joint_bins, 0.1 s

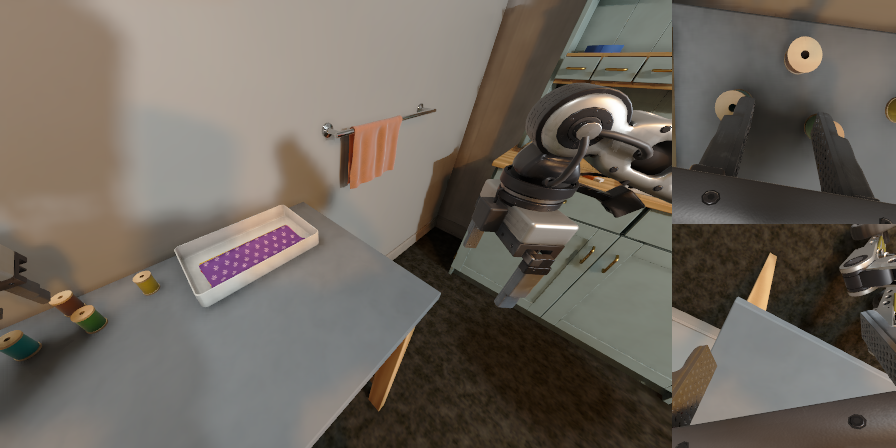R joints 83 70 -63 127 -80 107 -19, 330 -275 162, 0 0 -100, -97 23 0, 108. L joints 104 91 -102 112 -105 79 51, 406 469 102, 31 17 -94, 47 -88 0, 43. Torso joints 334. Base. Camera 126 -12 422, 79 -11 -60, -14 -99 0

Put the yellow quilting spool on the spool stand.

128 128 128 128 128 128 128 250 125 118 128 125 129 124 129 101 128 128 128 128
